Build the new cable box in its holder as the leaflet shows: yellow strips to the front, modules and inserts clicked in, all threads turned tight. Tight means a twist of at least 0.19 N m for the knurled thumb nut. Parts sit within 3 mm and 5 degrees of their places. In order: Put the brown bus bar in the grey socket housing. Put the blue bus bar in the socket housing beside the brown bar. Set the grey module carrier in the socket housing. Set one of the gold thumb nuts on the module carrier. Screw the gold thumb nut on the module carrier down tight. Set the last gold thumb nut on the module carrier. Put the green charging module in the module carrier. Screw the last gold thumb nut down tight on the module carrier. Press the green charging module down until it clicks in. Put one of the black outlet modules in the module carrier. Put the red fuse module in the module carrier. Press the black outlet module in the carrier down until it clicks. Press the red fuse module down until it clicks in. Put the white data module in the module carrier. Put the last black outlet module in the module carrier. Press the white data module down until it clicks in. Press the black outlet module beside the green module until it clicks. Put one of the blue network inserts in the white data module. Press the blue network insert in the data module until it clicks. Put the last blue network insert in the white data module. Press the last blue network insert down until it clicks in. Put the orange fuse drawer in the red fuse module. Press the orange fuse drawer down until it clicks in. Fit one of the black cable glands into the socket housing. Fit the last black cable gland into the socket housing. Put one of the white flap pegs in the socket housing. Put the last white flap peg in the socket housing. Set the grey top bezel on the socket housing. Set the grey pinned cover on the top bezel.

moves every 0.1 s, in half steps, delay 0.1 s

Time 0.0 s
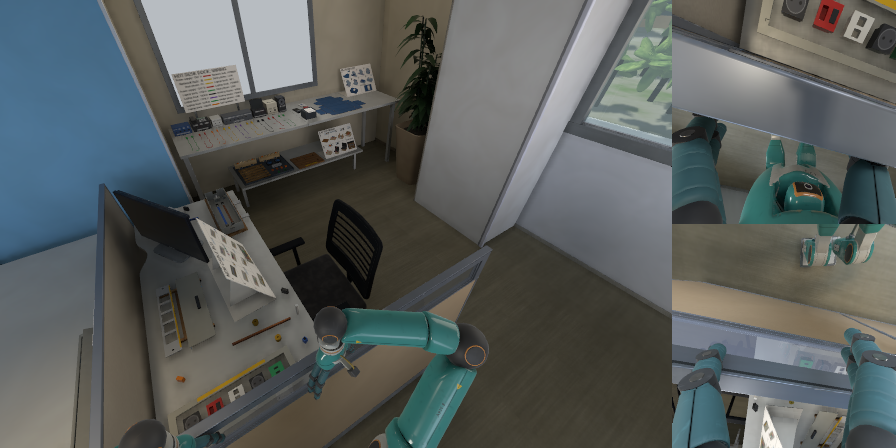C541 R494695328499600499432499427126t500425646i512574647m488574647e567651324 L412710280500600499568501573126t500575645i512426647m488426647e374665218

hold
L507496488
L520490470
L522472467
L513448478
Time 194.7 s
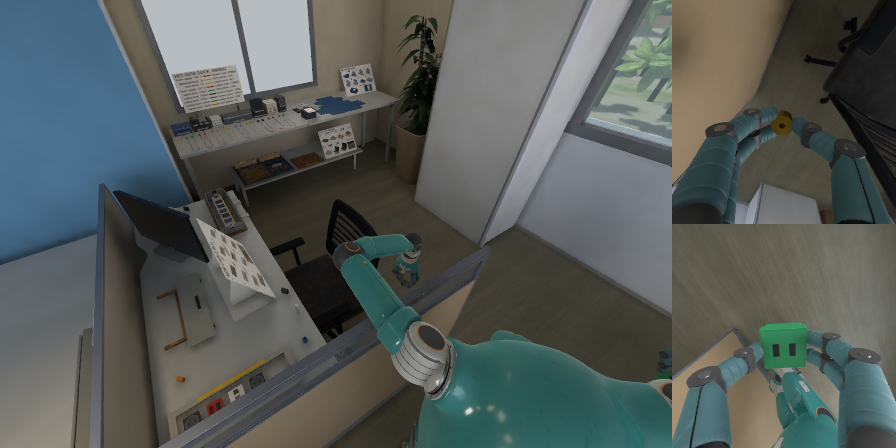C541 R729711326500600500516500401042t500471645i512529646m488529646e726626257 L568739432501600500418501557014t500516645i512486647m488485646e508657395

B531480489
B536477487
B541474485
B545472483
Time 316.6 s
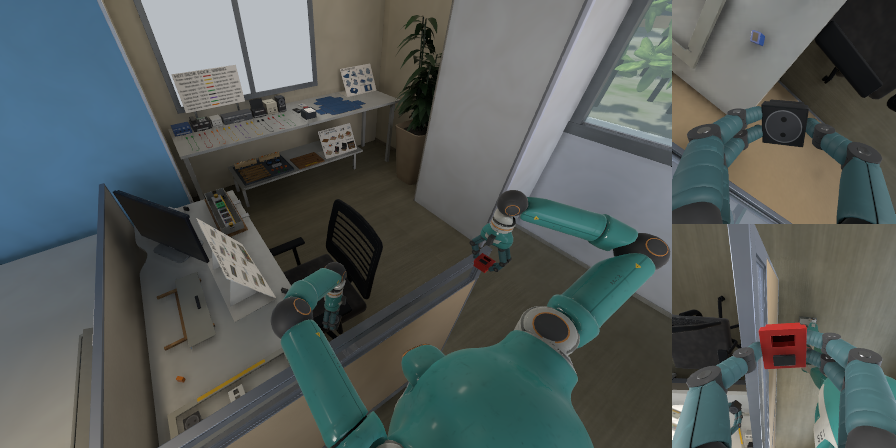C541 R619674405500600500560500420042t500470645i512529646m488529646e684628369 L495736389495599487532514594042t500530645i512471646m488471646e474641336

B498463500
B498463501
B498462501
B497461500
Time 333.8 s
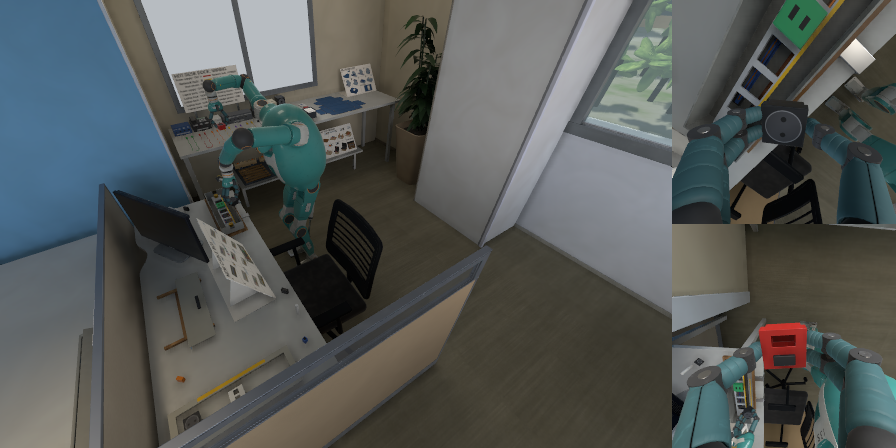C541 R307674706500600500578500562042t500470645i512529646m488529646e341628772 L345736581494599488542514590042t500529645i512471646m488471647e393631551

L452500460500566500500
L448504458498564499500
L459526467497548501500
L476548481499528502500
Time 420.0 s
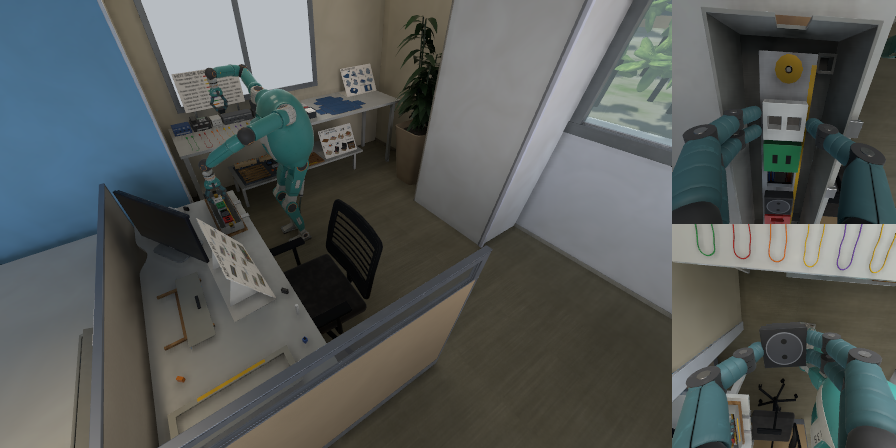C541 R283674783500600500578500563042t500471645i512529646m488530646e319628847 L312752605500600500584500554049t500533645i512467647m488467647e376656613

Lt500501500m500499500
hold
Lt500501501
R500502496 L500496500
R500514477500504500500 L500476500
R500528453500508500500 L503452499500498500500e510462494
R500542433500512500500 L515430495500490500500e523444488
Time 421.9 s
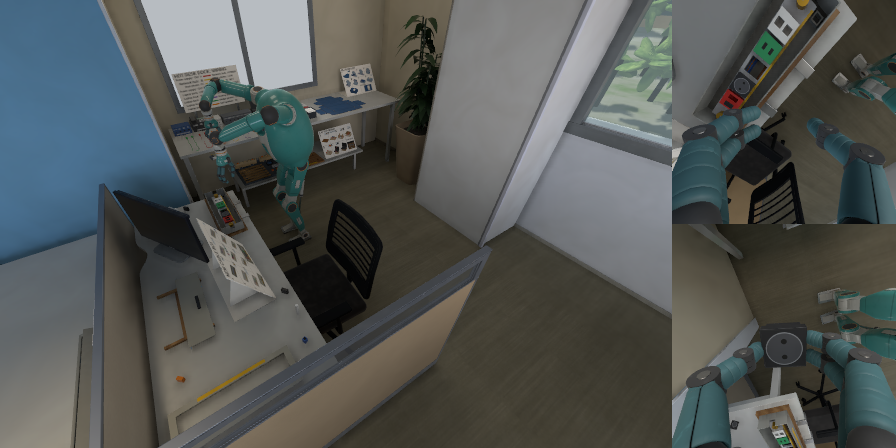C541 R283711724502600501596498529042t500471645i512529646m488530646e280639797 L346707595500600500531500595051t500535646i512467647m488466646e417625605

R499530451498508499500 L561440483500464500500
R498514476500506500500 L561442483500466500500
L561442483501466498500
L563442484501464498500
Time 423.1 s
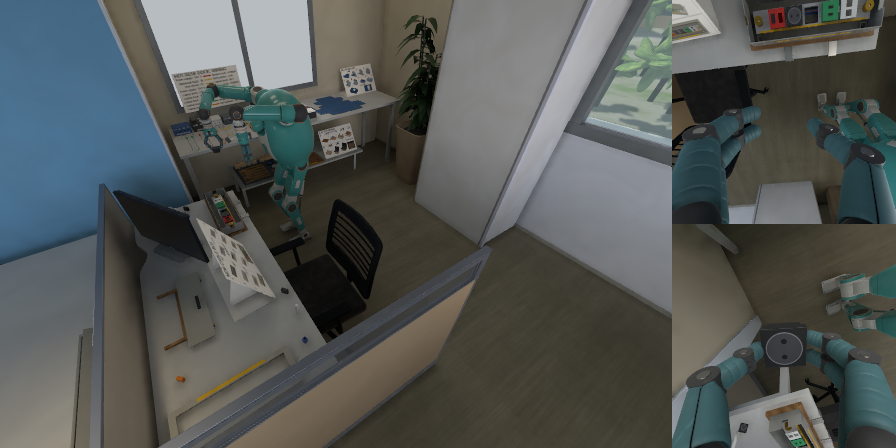C541 R283717713502600500598498521042t500471645i512529646m488530646e278644786 L381673585499600500461500592051t500535646i512467647m488466646e451626611

hold
hold
B503503506
B509509517
B515516530
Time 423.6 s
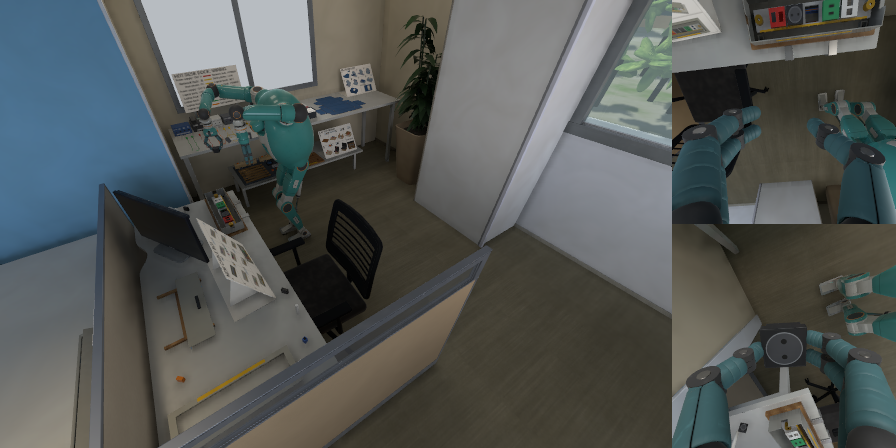C541 R283717712502600500598498522042t500471645i512529646m488530646e278644784 L382673585500600500461500592051t500535646i512467647m488466646e451626611

B520522540
B525527549
B528532557
B530534561
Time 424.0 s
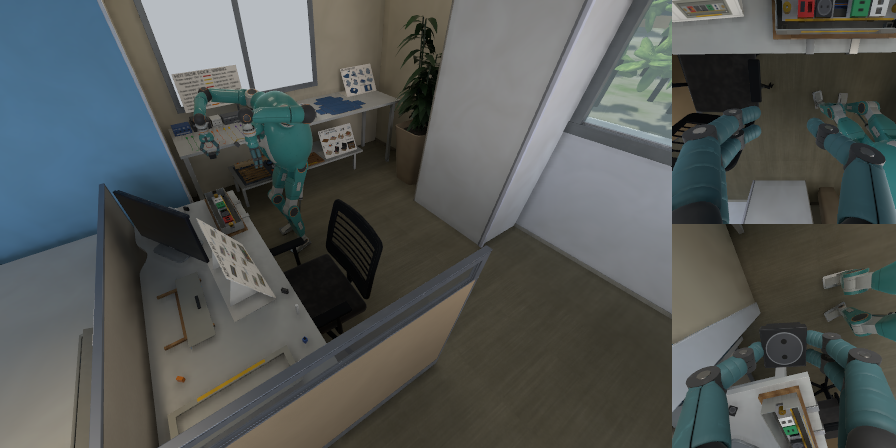C541 R284718686502600501594498533042t500471645i512529646m488530646e271644758 L398673572500600500450500587051t500535646i512467647m488466646e463626606

B531535564
B531535564
B530534562
B528532559
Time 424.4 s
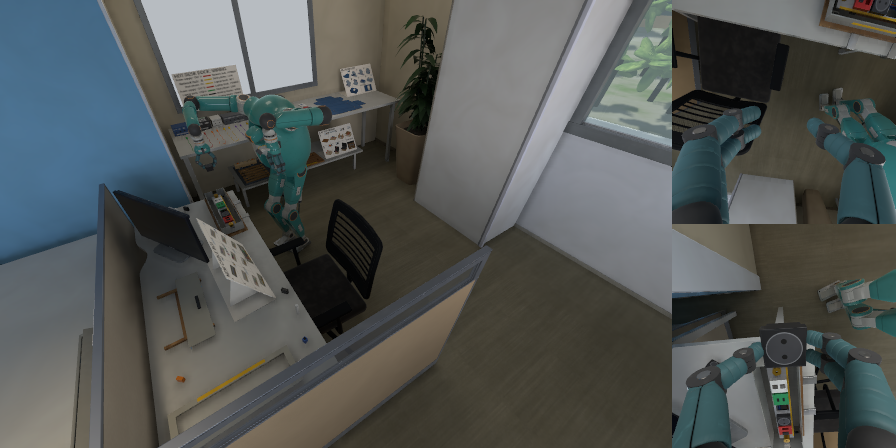C541 R293718645502600501586498551042t500471645i512529646m488530646e266644712 L427673554500600500434500576051t500535646i512467647m488466646e484626601

B525528551
B521524543
B516518532
B510511521
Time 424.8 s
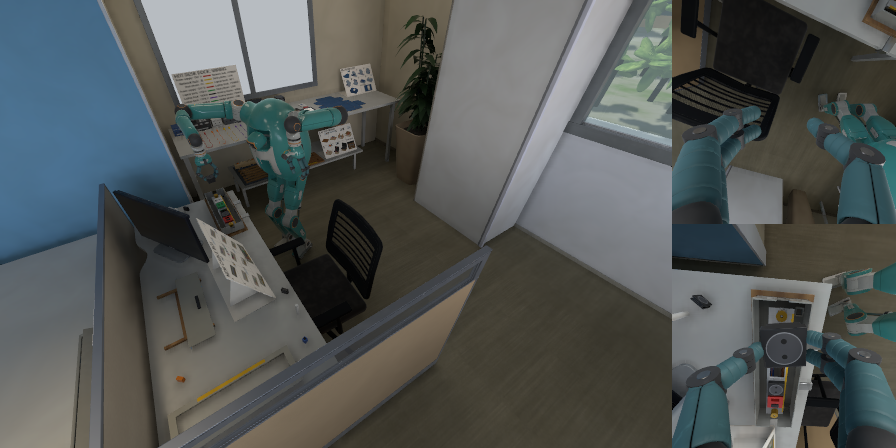C541 R307718612501600502577498564042t500471645i512529646m488530646e269644675 L454673544499600500423499564051t500535646i512467647m488466646e503626600

hold
hold
hold
hold
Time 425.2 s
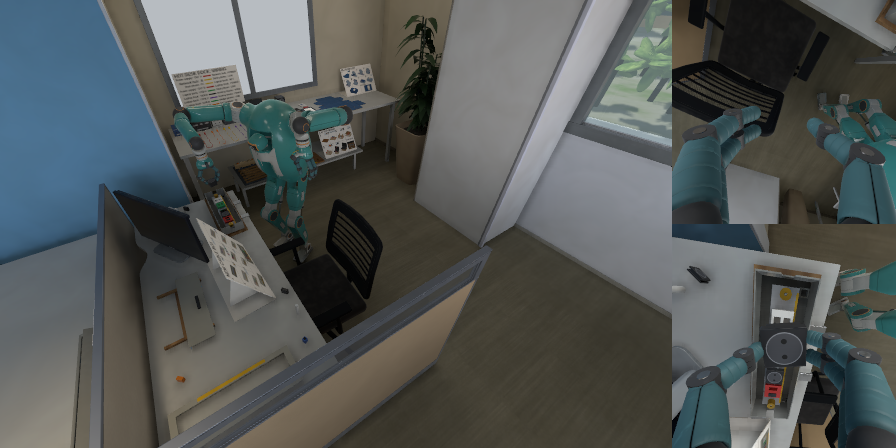C541 R311718606501600502574498567042t500471645i512529646m488530646e271644666 L460673543500600500421500561051t500535646i512467647m488466646e507626600

hold
hold
hold
hold
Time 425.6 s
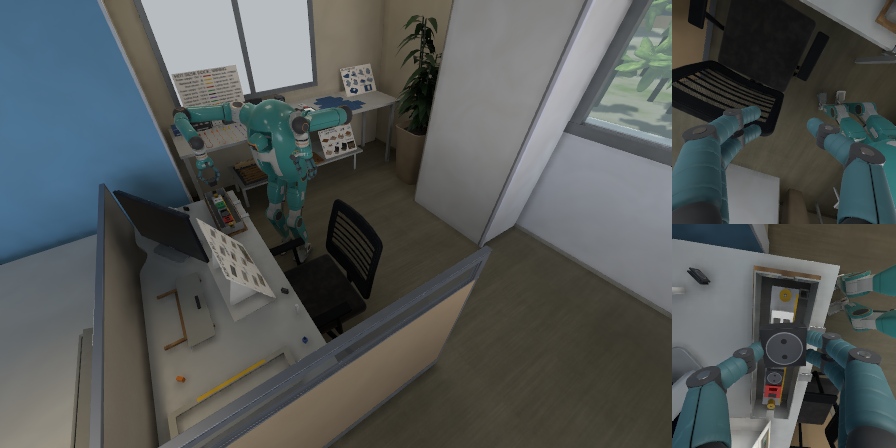C541 R311718606501600501574498567042t500471645i512529646m488530646e271644667 L460673543500600500421500561051t500535646i512467647m488466646e507626600

R510512483500504500500
R523524465500508500500
R533534448500510500500
R539540439500512500500
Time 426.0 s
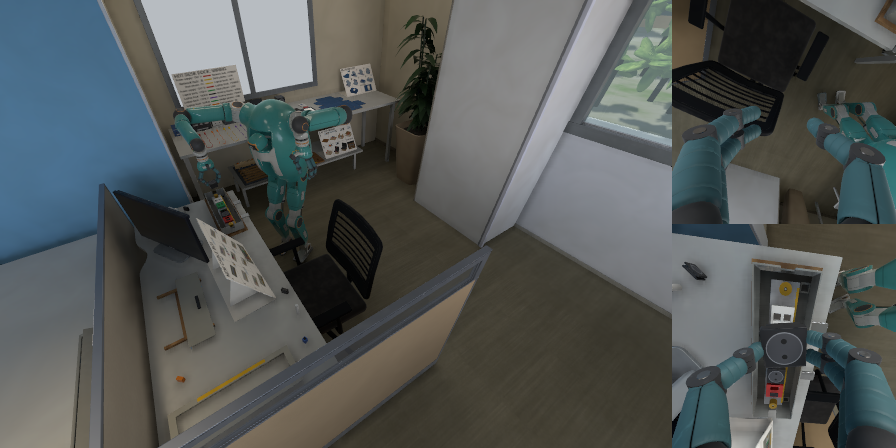C541 R313720602502600502576498565042t500471645i512529646m488530646e273646662 L460673543500600500421500561051t500535646i512467647m488466646e507626600

R541546436500512500500
R541546436498512499500
R536548440498512499500
R531550448499512502500
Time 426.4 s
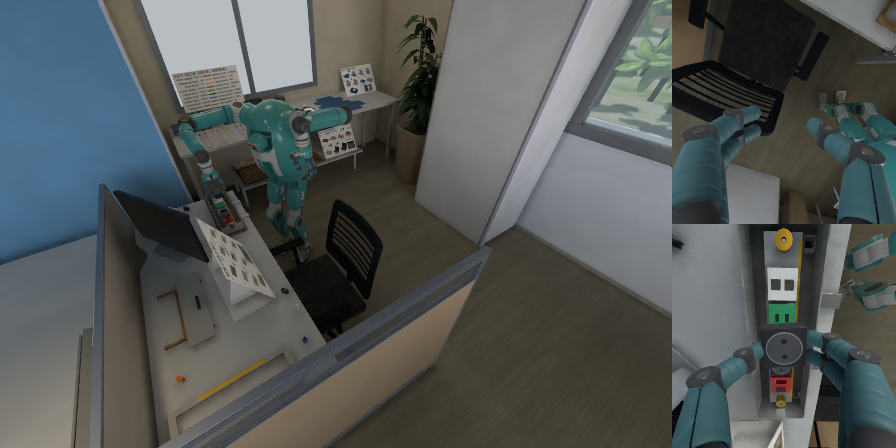C541 R322730588502600502582497557042t500471645i512529646m488530646e282654648 L460673543500600500421500561051t500535646i512467647m488466646e507626600

R518552469
R506550490
R500538500498500499500
R500524500
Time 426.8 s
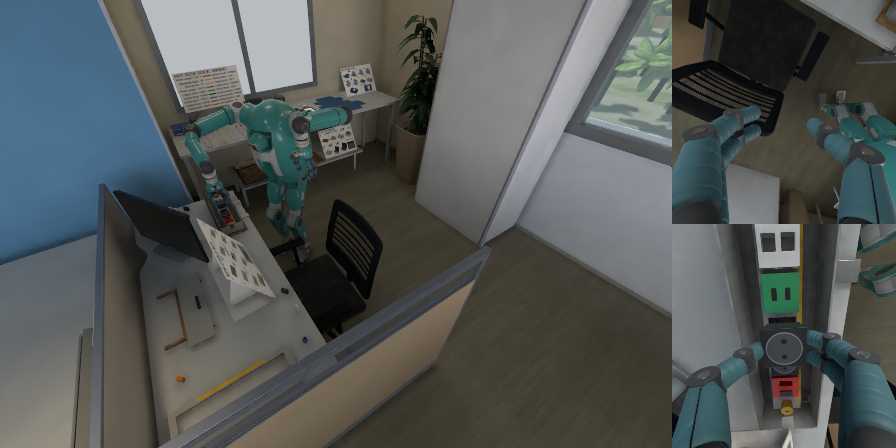C541 R326741580502600502585498553042t500471645i512529646m488530646e290661642 L460673543500600500421500561051t500535646i512467647m488466646e507626600

R500510500
hold
R500500500
hold
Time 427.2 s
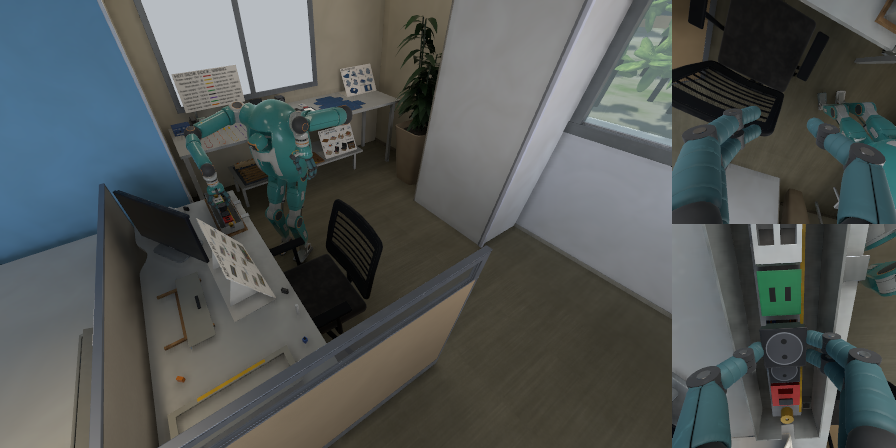C541 R326744581502600501585497553042t500471645i512529646m488530646e290663642 L460673543500600500421500561051t500535646i512467647m488466646e507626600

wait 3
R498506499499502502500
R497512501497502501500
R499512502
R500510500
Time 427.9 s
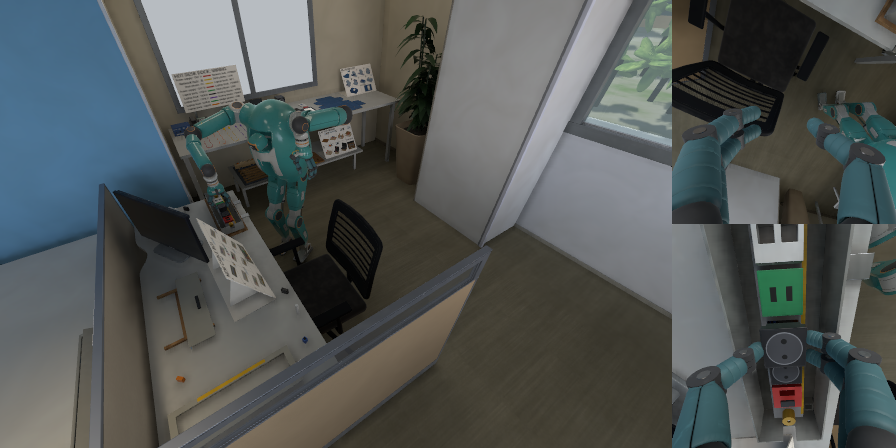C541 R326746580502600500585498552042t500471645i512529646m488530646e290664642 L460673543500600500421500561051t500535646i512467647m488466646e507626600

R500510500
R500510500
R500508500
R500508500
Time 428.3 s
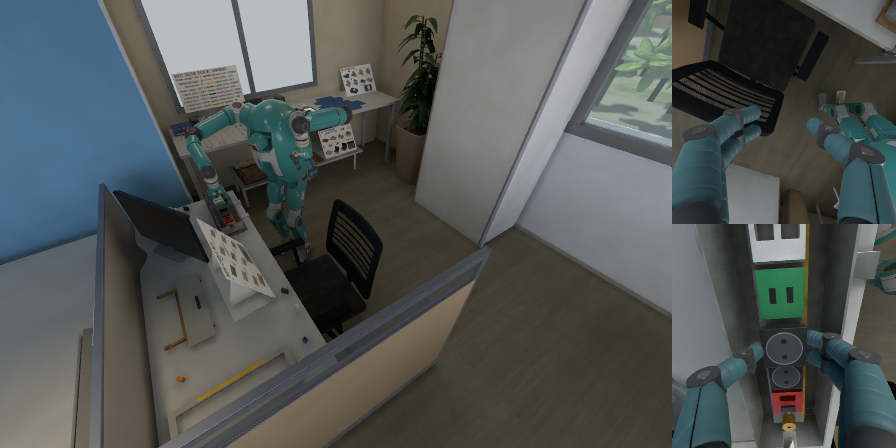C541 R326748580502600500585498552042t500471645i512529646m488530646e290665642 L460673543500600500421500561051t500535646i512467647m488466646e507626600

hold
hold
hold
R500504500
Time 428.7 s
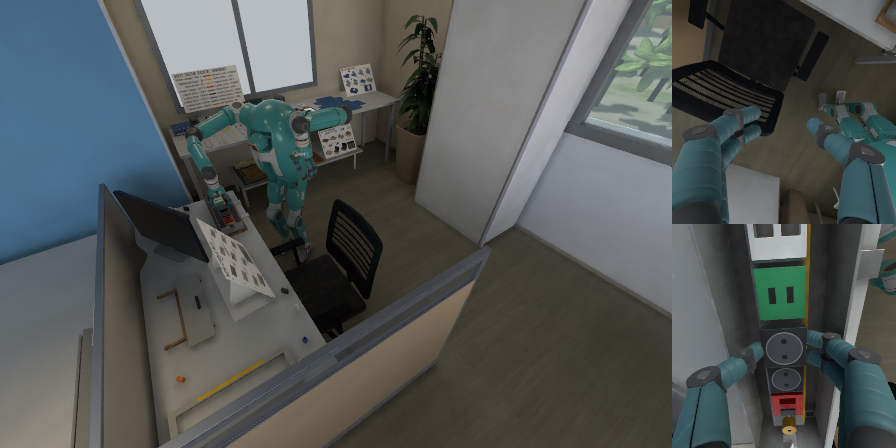C541 R326749580502600500585498552042t500471645i512529646m488530646e290666642 L460673543500600500421500561051t500535646i512467647m488466646e507626600

R500510500
hold
hold
hold
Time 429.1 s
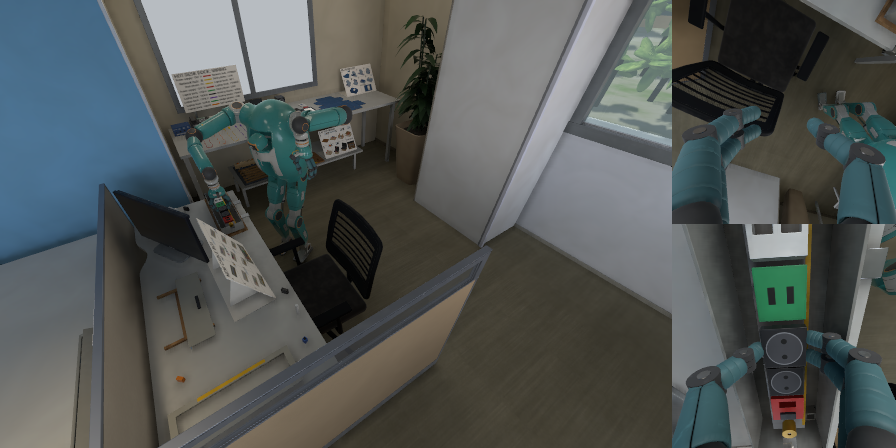C541 R326750580502600500585498552042t500471645i512529646m488530646e291667642 L460673543500600500421500561051t500535646i512467647m488466646e507626600

Rt500515496i500488498m500489498
Rt500501500i500499500m500499500
Rt500498500i500501500m500501500
Rt500497500i500502500m500502500
Rt500497500i500503500m500503500
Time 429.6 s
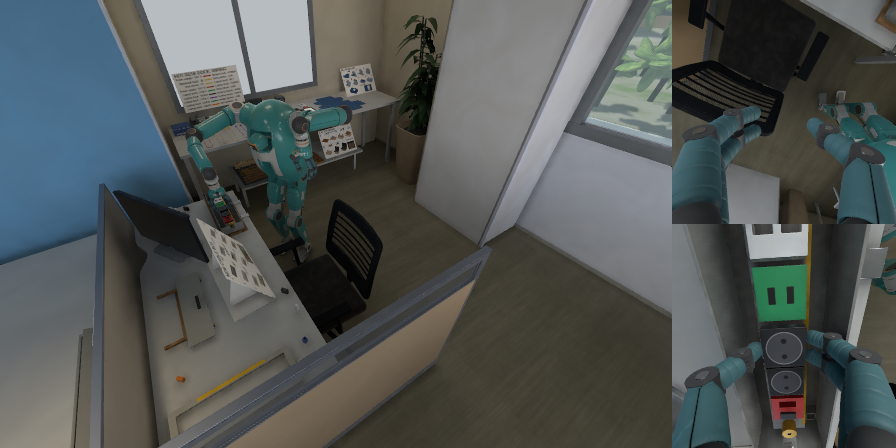C541 R326750580502600500585498552046t500468645i512531647m488531647e291667642 L460673543500600500421500561051t500535646i512467647m488466646e507626600

hold
hold
Rt500499500
Rt500499500i500501500m500501500
hold
Rt500499500
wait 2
R500502500501500503500
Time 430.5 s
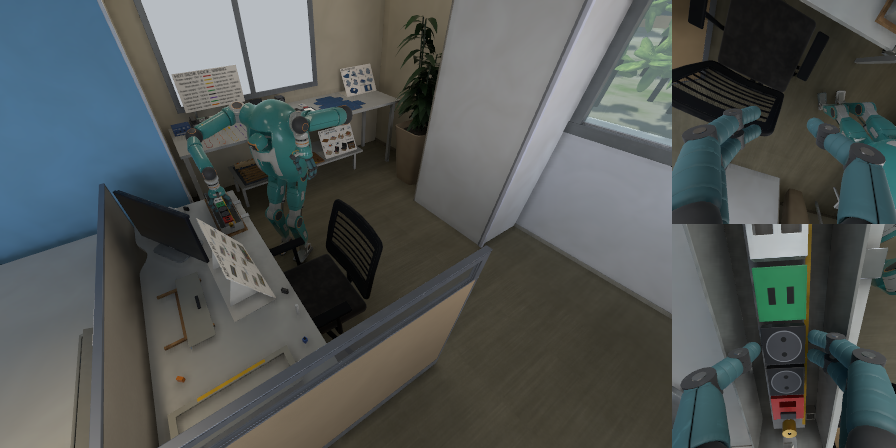C541 R326750580502600500585498552052t500465645i512534647m488534646e291667642 L460673543500600500421500561051t500535646i512467647m488466646e507626600

R501502503500500504500
hold
R500500500
hold
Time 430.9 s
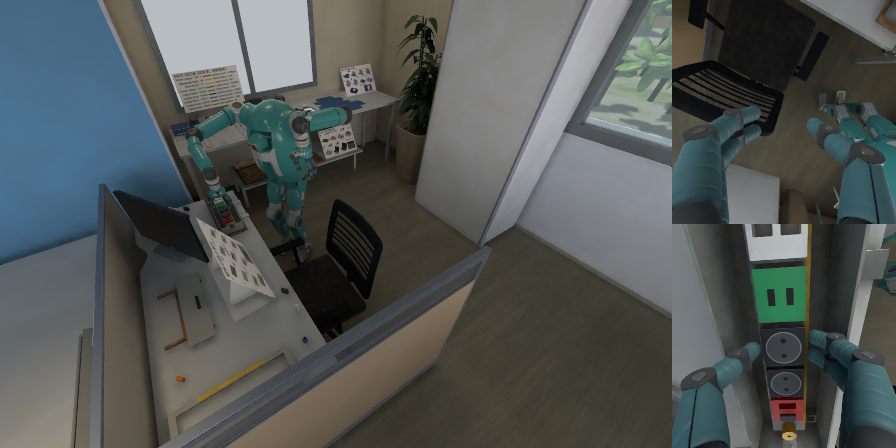C541 R326751581500600500585500552052t500465645i512534647m488534646e291667642 L460673543500600500421500561051t500535646i512467647m488466646e507626600

hold
Rt500504500i500496500m500496500
Ri500495500m500495500
Rt500504500i500495500
Rt500504500i500495500m500495500
Rt500505499i500496499
Rt500516496i500488497m500488497
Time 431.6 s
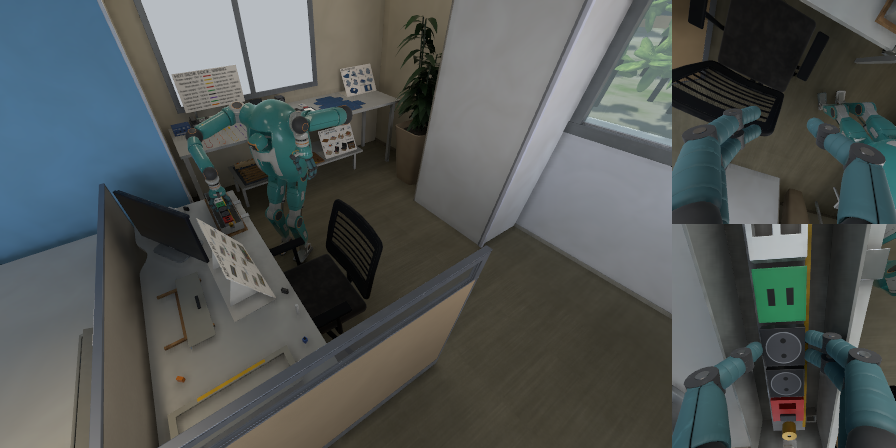C541 R326751581500600500585500552045t500468645i512530647m488530647e291667641 L460673543500600500421500561051t500535646i512467647m488466646e507626600

Rt500526491i500480494m500480494
Rt500529489i500478493m500478493
Rt500529489i500477493m500477493
hold
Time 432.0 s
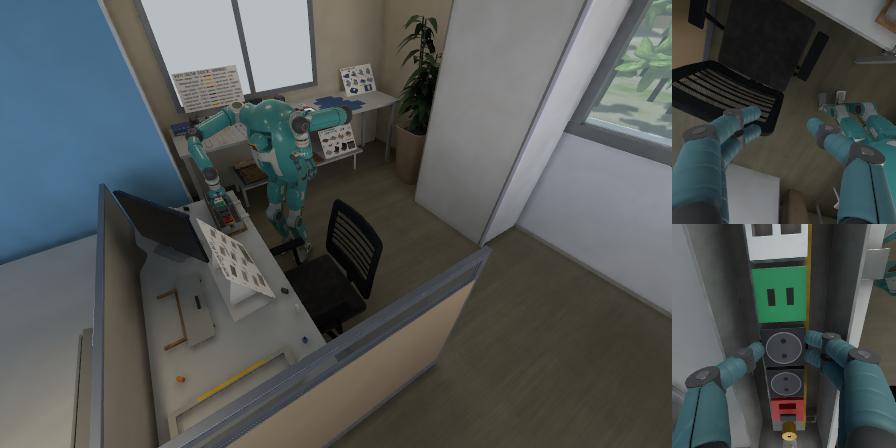C541 R326751581500600500585500552042t500470645i512529646m488529646e291667641 L460673543500600500421500561051t500535646i512467647m488466646e507626600

hold
R500498500
R500500500
R500506500
R500516500
R500518500
R500522500
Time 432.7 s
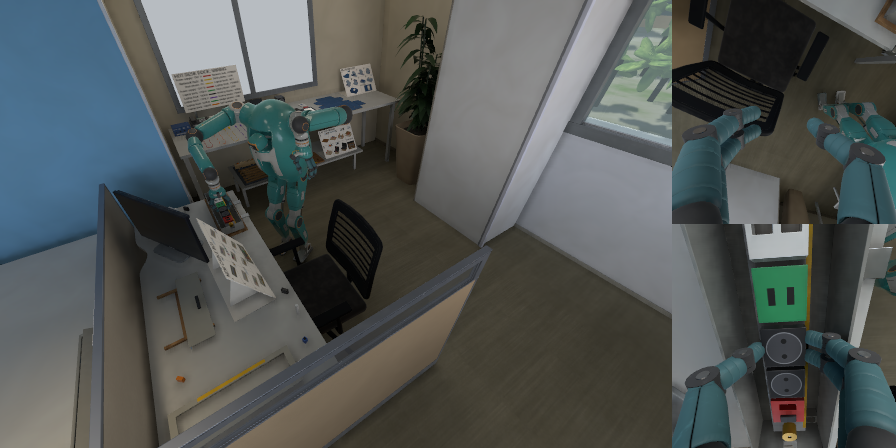C541 R326751581500600500586500552042t500470644i512529646m488529646e291667641 L460673543500600500421500561051t500535646i512467647m488466646e507626600

hold
R500520500
hold
hold
R500510500
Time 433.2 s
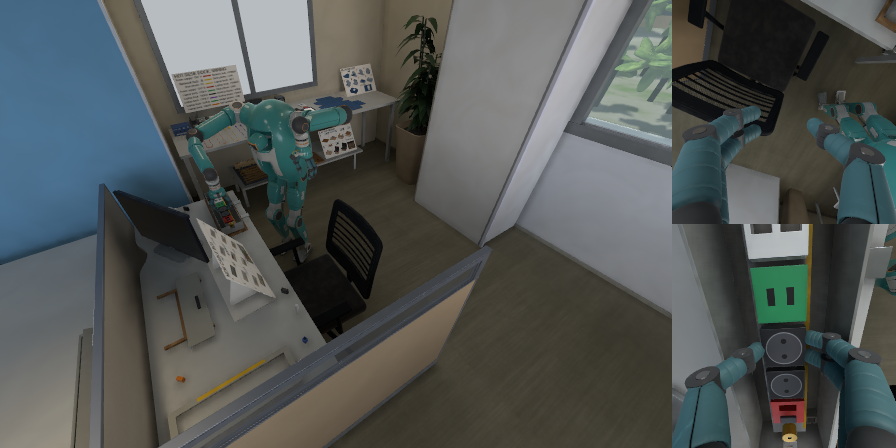C541 R326752581500600500586500552041t500470644i512529646m488529646e291667641 L460673544500600500421500561051t500535646i512467647m488466646e507626600

R500502500
R500496500
R500492500
hold
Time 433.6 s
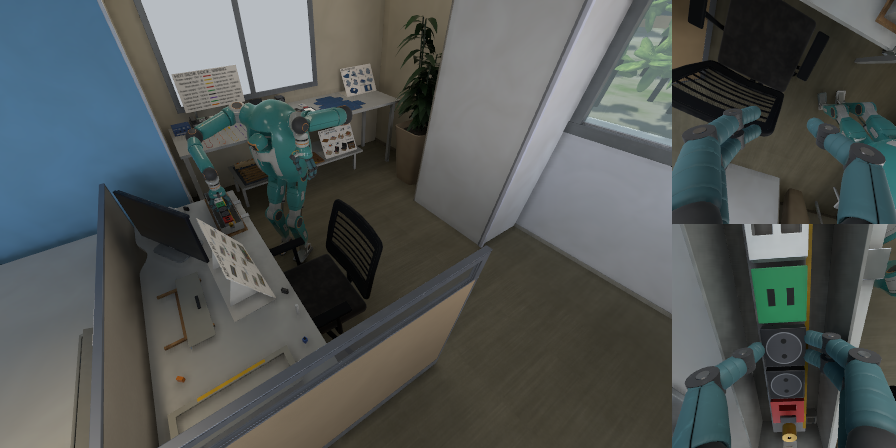C541 R326751581500600500585500552042t500470644i512529646m488529646e291667641 L460673543500600500421500561051t500535646i512467647m488466646e507626600

hold
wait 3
Rt500515496i500488497m500488497
Rt500499500i500499500m500499500
Rt500499500i500501500m500501500
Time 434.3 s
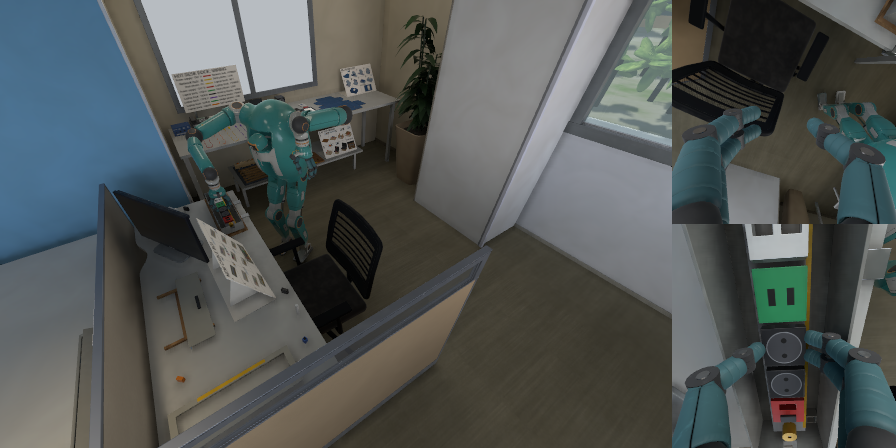C541 R326751581500600500585500552042t500470645i512529646m488530646e291667642 L460673543500600500421500561051t500535646i512467647m488466646e507626600

Rt500498500i500502500m500502500
Rt500498500i500502500m500502500
hold
hold
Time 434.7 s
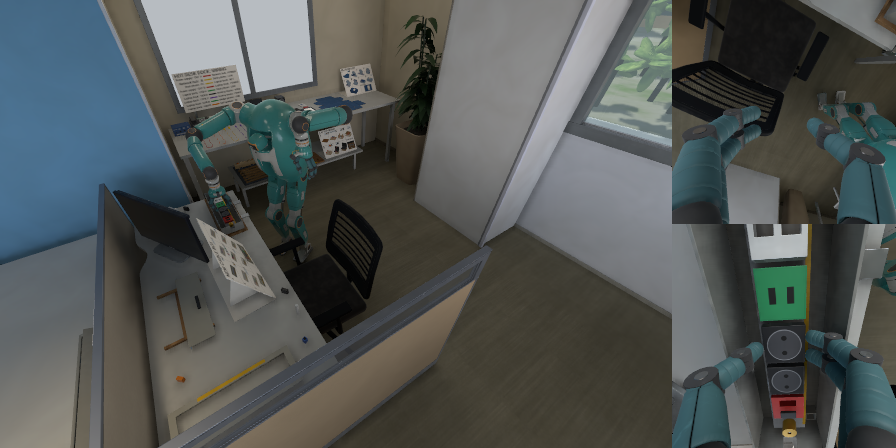C541 R326750580500600500585500552047t500468645i512532647m488532647e291666642 L460673543500600500421500561051t500535646i512467647m488466646e507626600

Rt500499500i500501500m500501500
Ri500501500m500501500
Rt500498501
Ri500501500m500501500
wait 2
R500476500t500509500i500491500m500491500
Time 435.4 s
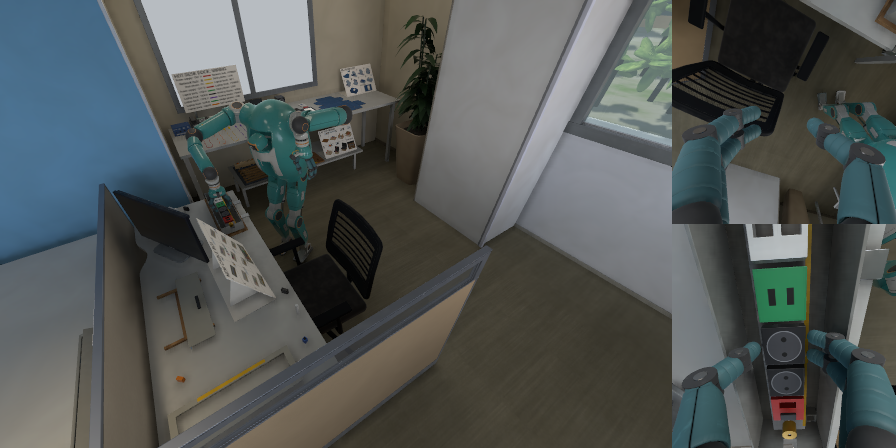C541 R326750581500600500585500552052t500465646i512533647m488534647e291666642 L460673543500600500421500561051t500535646i512467647m488466646e507626600

R496454500i500492500
R473446503500492500500t500508498i500494499m500494499
R448454509502482501500t500503500i500497500m500497500
R425468509500476500500t500505499i500496499m500496499
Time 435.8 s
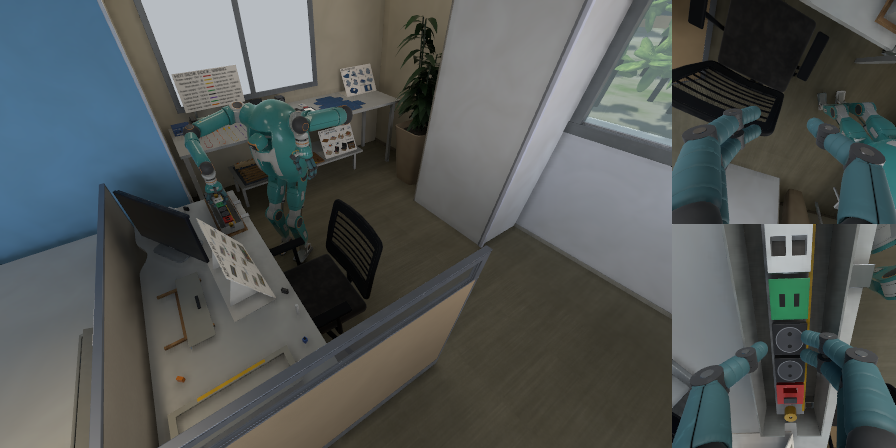C541 R322741581500600500583500556035t500474645i512526646m488526646e288662643 L460673543500600500421500561051t500535646i512467647m488466646e507626600

R409488511500470500500t500515496i500488497m500488497
R402498512503468499500t500501500i500499500m500499500
R402498512503468499500t500509498i500492499m500493499
R405496511500468500500t500495503i500502502m500503502
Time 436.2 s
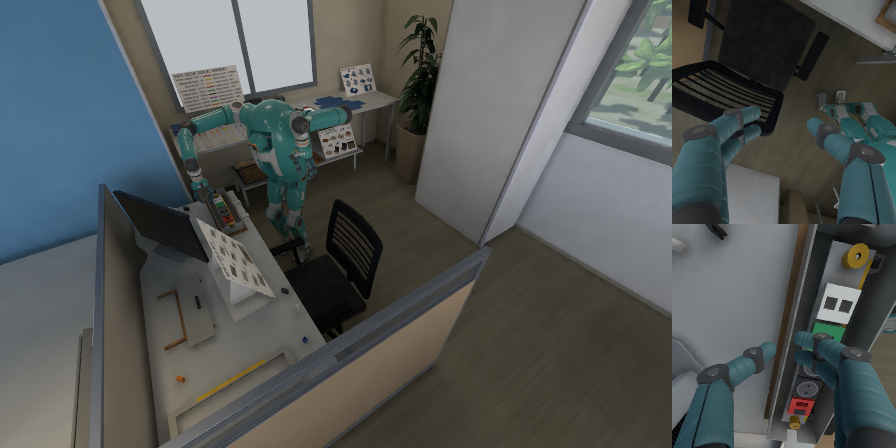C541 R302738584500600500569500573022t500481644i512520645m488520645e280659651 L460673543500600500421500561051t500535646i512467647m488466646e507626600

R404498513500468500500t500496502i500502501
R402498512500466500500
R405498511500468500500
R404496513502468501500
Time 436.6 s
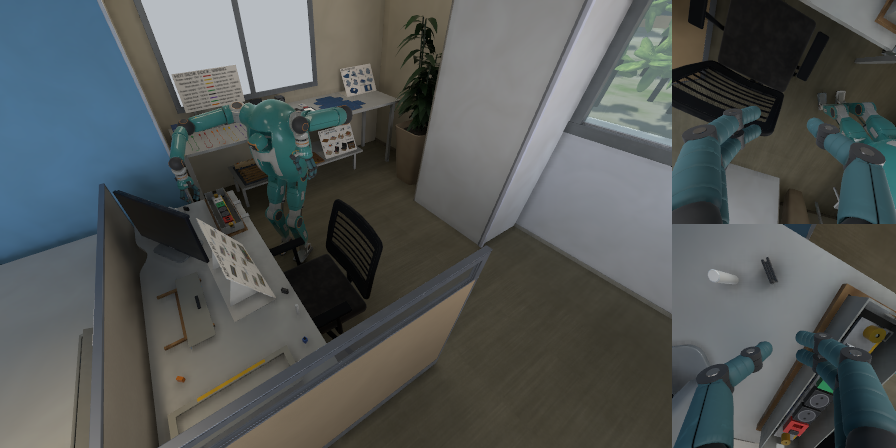C541 R280737587501600500548500588026t500478646i512521646m488521647e275659658 L460673543500600500421500561051t500535646i512467647m488466646e507626600

R407496512502468501500
R425498509499474502500
R448500506499482502500
R473500503500490500500
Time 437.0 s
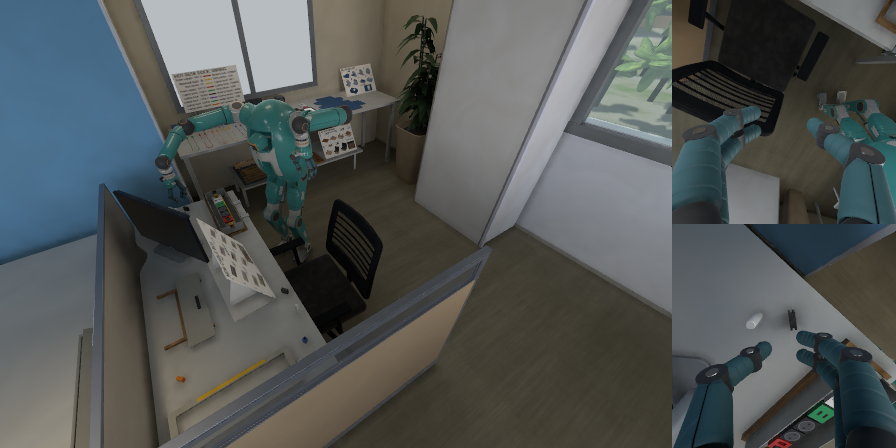C541 R262737589500600500529500596027t500478646i512522646m488521647e274660661 L460673543500600500421500561051t500535646i512467647m488466646e507626600

R493500500
hold
hold
B502502498
B510508491
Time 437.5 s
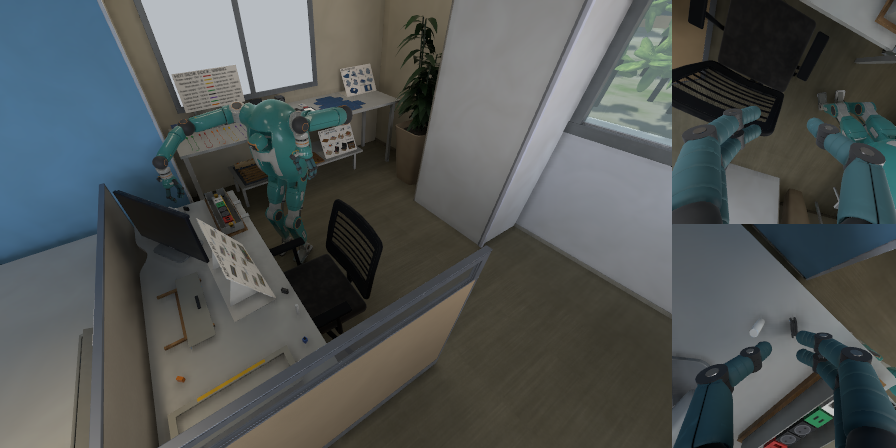C541 R260737589500600500526500597027t500478646i512522646m488521647e274661661 L460673543500600500421500561051t500535646i512467647m488466646e507626600

B520516483
B530522475
B536527470
B538529468
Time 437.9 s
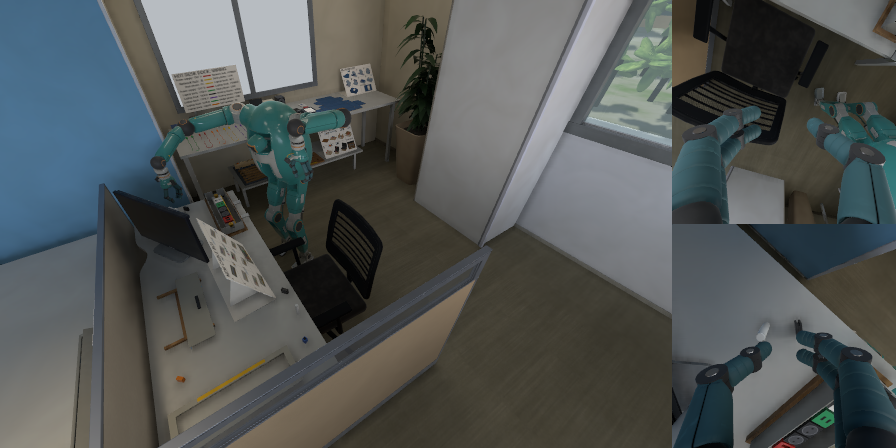C541 R257736587500600500531500595027t500478646i512522646m488521647e274660657 L454673531500600500424500565051t500535646i512467647m488466646e504626585

B536528469
B531523474
B523517481
B513510489
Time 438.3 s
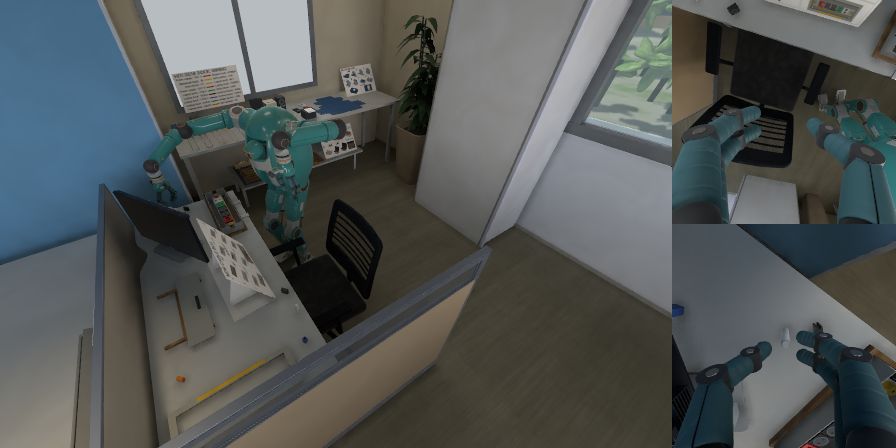C541 R252737579500600500540500592027t500478646i512522646m488521647e275660649 L443673506500600500430499572051t500535646i512467647m488466646e497626556

B506503496
B512501497
B527502493
B542504488
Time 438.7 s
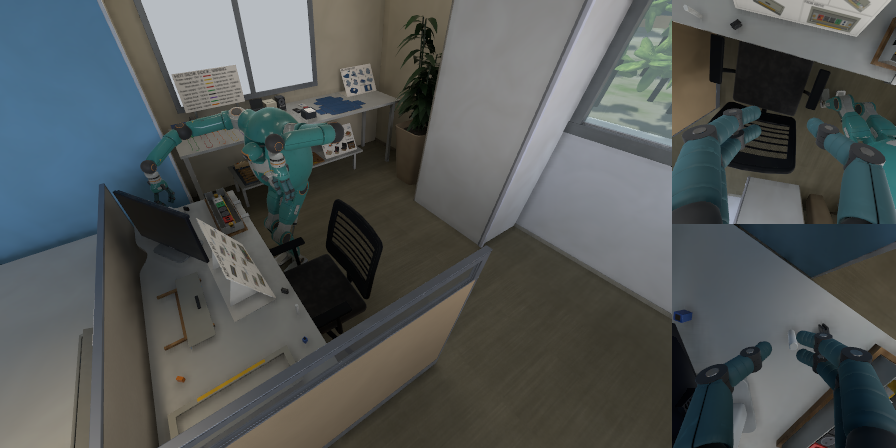C541 R249736578500600499542501591027t500478646i512522646m488521647e274660645 L439672501499600500432500573051t500535646i512467647m488466646e494626548

B552505485
B557506485
B555506486
R501496503 B547505487
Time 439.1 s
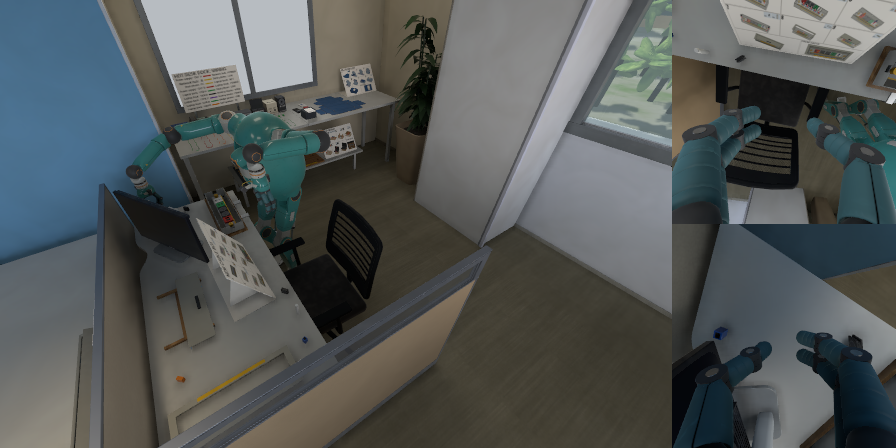C541 R234737566500600500545500589027t500478646i512522646m488521647e262661633 L420673480500600500435500576051t500535646i512467647m488466646e478626526

B536503489
B523502493
hold
hold
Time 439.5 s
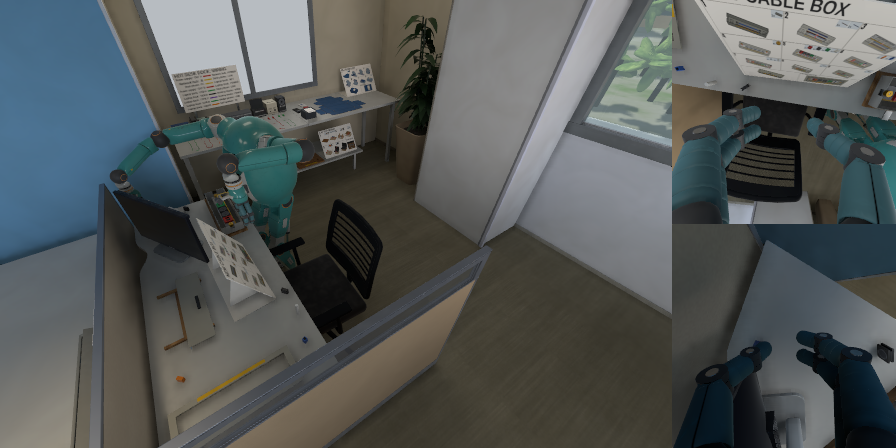C541 R222737556500600500548500588027t500478646i512522646m488521647e253660623 L405673464500600501437500578051t500535646i512467647m488466646e465626509

hold
hold
hold
hold
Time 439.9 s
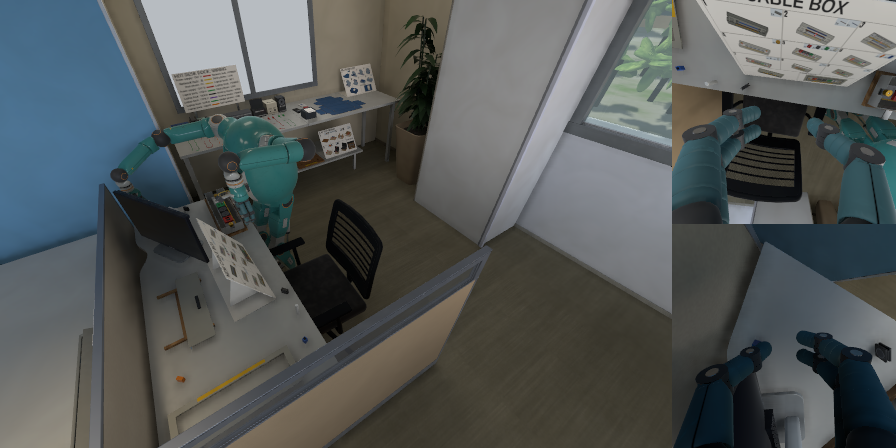C541 R223736558500600500548500588027t500478646i512522646m488521647e253660623 L406673466500600500437500578051t500535646i512467647m488466646e465626510

hold
hold
hold
hold
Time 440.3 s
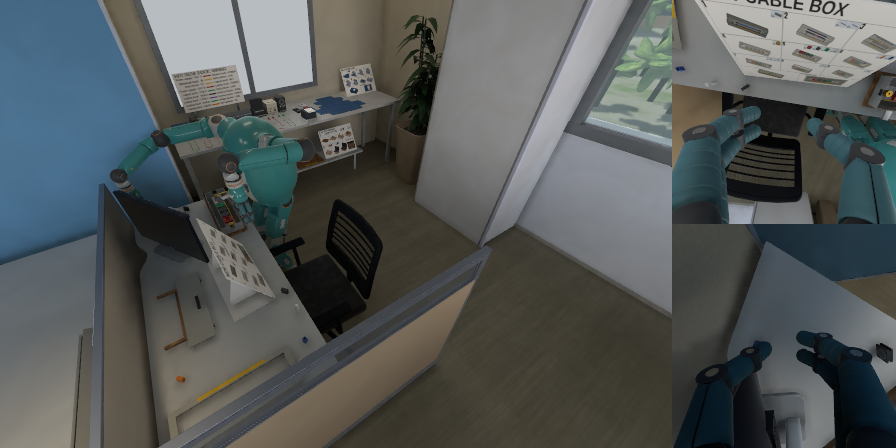C541 R223736557500600500548500588027t500478646i512522646m488521647e253660623 L406673465500600500437500578051t500535646i512467647m488466646e465626510

R499512490492500498500
R501524479483498497500
R503536472477496496500
R503542464474496494500
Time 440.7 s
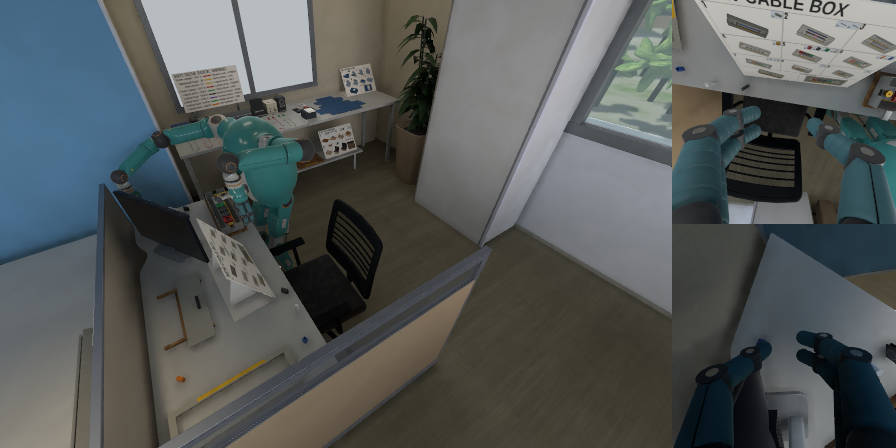C541 R223739555501600494548505588027t500478646i512522646m488521647e253662624 L406673465500600500437500578051t500535646i512467647m488466646e465626510

R502546462471496494500
R501544463469498493500
R503536472475498495500
R501524479483498497500
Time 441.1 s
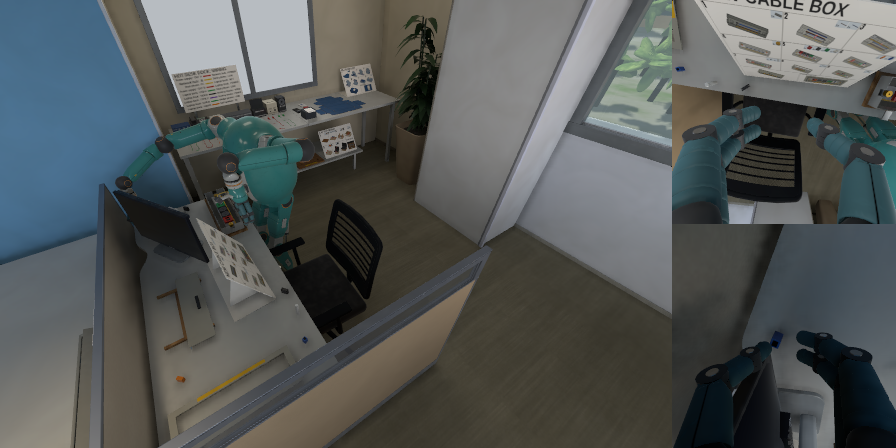C541 R223749546506596473546521586027t500478646i512522646m488521647e254671625 L406673465500600500437500578051t500535646i512467647m488466646e465626510

R500512488489498498500
hold
R500500500
hold
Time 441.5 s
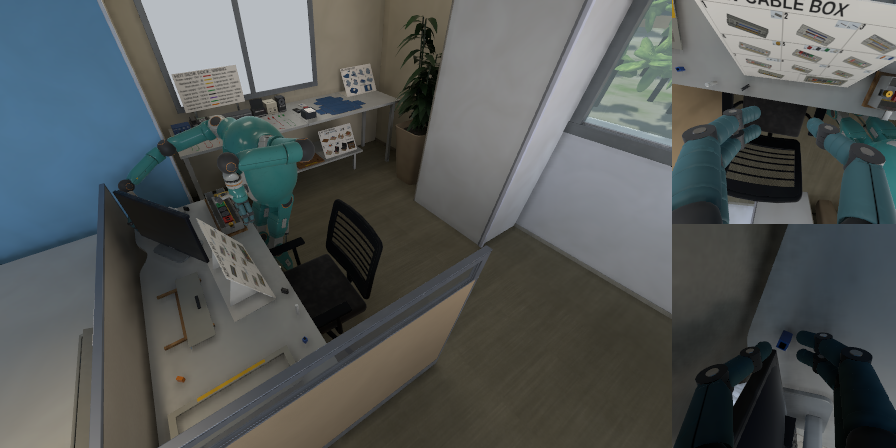C541 R223752543508593465546528585027t500478646i512522646m488521647e254675625 L406673465500600500437500578051t500535646i512467647m488466646e465626510

hold
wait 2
R504512493
R505524487
R505528487502500501500
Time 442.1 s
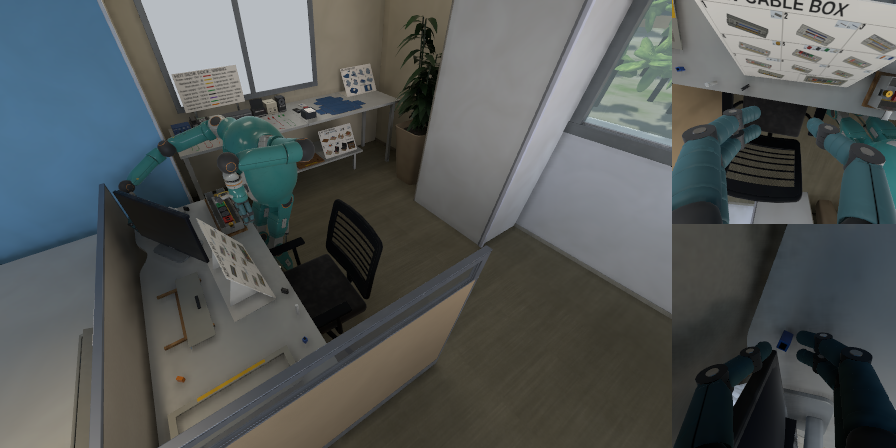C541 R224754542508593465546528584027t500478646i512522646m488521647e255676624 L406673465500600500437500578051t500535646i512467647m488466646e465626510

R502522492
R501514498
R500506500
hold
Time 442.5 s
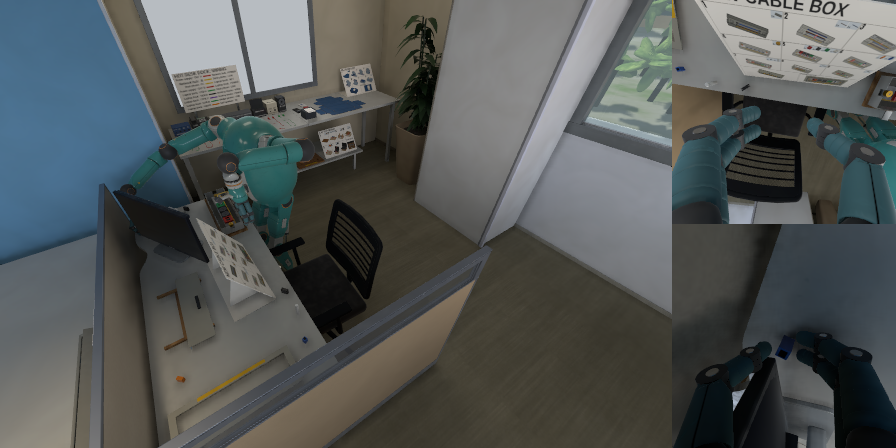C541 R224758541508594465546528585027t500478646i512521646m488521647e257679621 L406673465500600500437500578051t500535646i512467647m488466646e465626510

hold
hold
Ri500501501
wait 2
Rt500505500i500496501m500495500
hold
Rt500506500i500495500m500494500
Rt500505500i500495500m500494500
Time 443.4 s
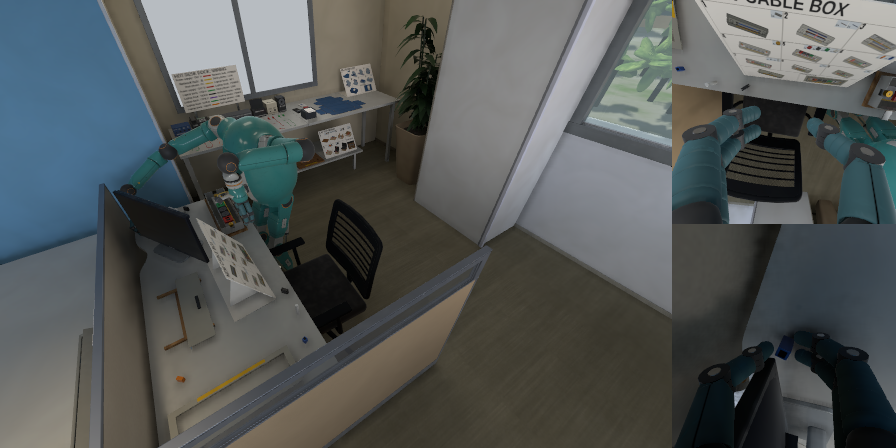C541 R224758541508594466546527585020t500481646i512518647m488518647e257679621 L406673465500600500437500578051t500535646i512467647m488466646e465626509

R500500500t500505500i500495500m500495500
Rt500505500i500495500m500494500
Rt500501500i500495500m500499500
Ri500495500
